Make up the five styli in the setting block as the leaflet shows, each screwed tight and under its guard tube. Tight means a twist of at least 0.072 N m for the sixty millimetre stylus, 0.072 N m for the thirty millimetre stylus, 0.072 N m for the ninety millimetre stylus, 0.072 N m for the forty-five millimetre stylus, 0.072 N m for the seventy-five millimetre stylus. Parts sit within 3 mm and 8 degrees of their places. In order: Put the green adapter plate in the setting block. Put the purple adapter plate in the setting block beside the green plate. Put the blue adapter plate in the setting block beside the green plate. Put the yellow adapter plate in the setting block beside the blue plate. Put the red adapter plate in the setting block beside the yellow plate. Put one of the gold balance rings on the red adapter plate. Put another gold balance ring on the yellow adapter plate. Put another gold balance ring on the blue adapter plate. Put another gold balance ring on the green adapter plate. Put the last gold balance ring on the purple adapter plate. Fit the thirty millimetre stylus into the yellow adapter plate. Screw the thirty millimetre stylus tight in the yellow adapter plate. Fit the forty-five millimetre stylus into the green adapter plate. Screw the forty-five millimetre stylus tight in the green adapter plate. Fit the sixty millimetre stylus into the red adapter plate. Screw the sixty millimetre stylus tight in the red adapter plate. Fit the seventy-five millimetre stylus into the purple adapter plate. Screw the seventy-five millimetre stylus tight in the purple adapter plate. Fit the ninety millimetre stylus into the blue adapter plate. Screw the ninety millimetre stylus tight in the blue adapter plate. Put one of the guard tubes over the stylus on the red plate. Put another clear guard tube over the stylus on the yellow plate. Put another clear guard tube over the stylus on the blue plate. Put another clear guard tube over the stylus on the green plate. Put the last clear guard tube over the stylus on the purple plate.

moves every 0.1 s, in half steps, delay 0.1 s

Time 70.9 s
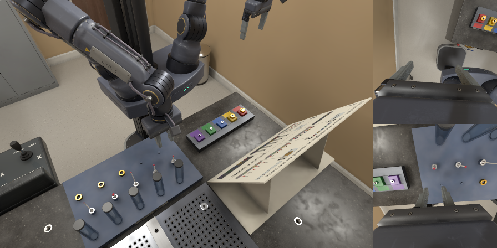C550 R473647353500600500419500442033e414546382 L562609465500600500426500432110e515539527

R406508446
R408508446
R412510447
R415516450
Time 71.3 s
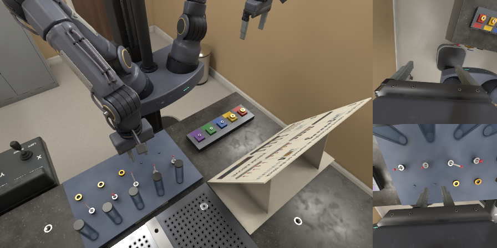C550 R453649341500600500419500442033e407545386 L562609465500600500426500432110e515539527

R433522461
R456526477
R480522491
R494512499
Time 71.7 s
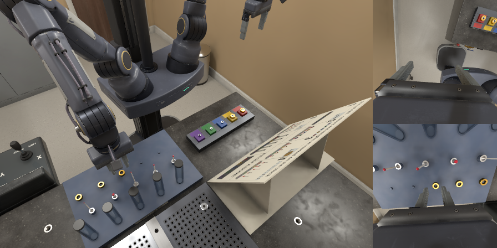C550 R443654335500600500419500442033e405547384 L562609465500600500426500432110e515540527

R500504502
hold
hold
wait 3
R501498502
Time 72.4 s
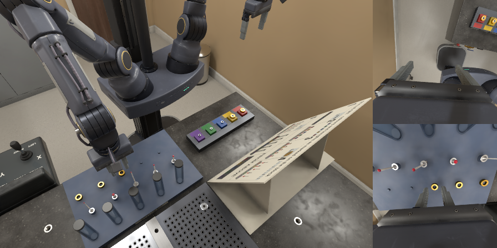C550 R443655335500600500419500442033e405547383 L562609465500600500426500432110e515540527

hold
hold
hold
R500510502
R501522502
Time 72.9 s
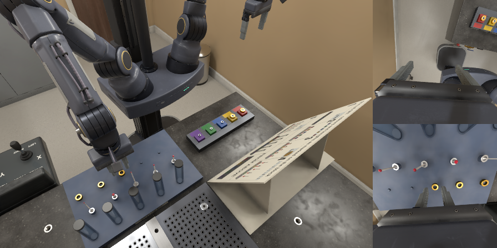C550 R443655335500600500419500442033e405548383 L562609465500600500426500432110e515539527

R502526500
R500520500
R500510502
hold
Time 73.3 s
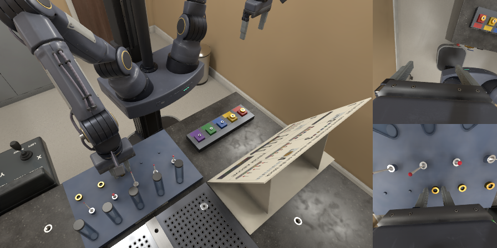C550 R444660335500600500419500442033e406550380 L562609465500600500426500432110e515540527

hold
R498500501500500500467
hold
R500498502
hold
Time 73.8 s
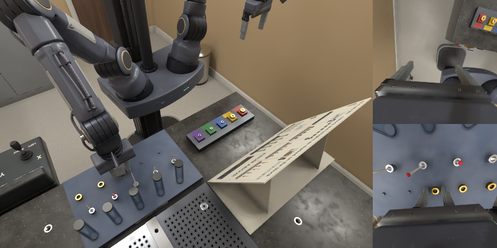C550 R443661335500600500419500442033e406550380 L562609465500600500426500432110e515540527

R500498502
hold
R500496502
R501478502
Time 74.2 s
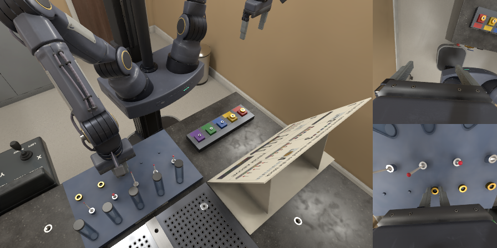C550 R444660335500600500419500442019e406549380 L562609465500600500426500432110e515540527

R509458506
R539452524
R569458544e511488515
R587472555
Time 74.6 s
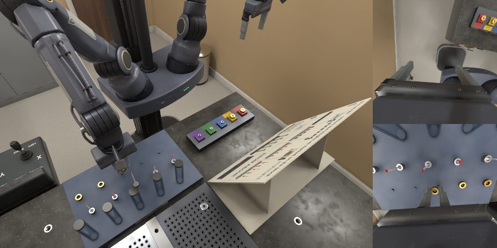C550 R450652339500600500419500442019e407546384 L562609465500600500426500432110e515540527

R594480560
R596486561
R595488559
R595488559
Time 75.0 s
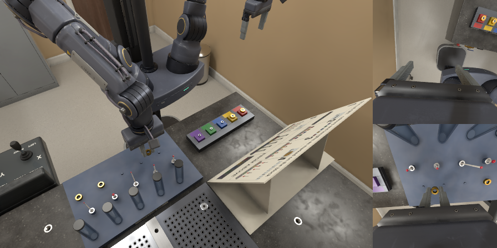C550 R470648351499600500419499442019e414547381 L562609465500600500426500432110e515540527

R595488559
R595488559e552514472
R595488559e561518472
R597488559e569518478
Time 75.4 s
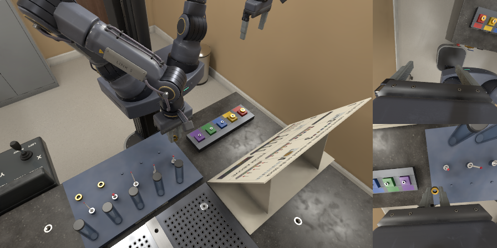C550 R492646364499600500419500442019e427550375 L562609465500600500426500432110e515540527

R595488559e574516485
R593488558e579518491
R593490558e583520496
R595494559e586522501
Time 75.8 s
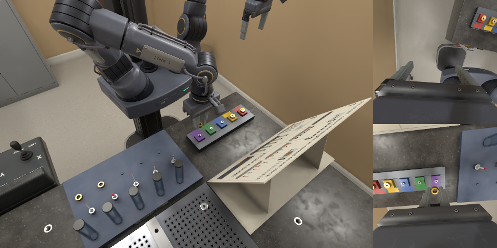C550 R513644376499600500419500442019e444554373 L562609465500600500426500432110e515540527

R584502552e581524506
R561512538
R532520520
R512516509
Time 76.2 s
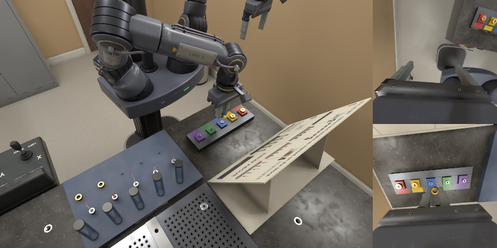C550 R529645386499600500419499442019e458558374 L562609465500600500426500432110e515539527

R501506502
hold
hold
hold
hold
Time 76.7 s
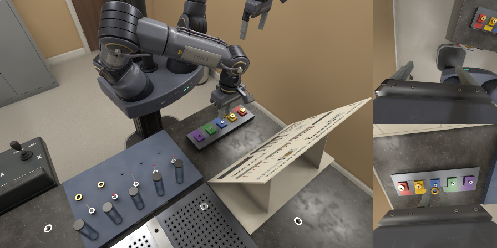C550 R530647386500600500419500442019e459559374 L562609465500600500426500432110e515539527

hold
R496500499
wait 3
R498516501
R498532501
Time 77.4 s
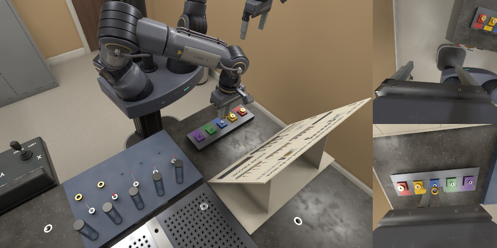C550 R530647386500600500419500442019e459559373 L562609465500600500426500432110e515539527

R498534501
R498526501
R498520501
R498518500
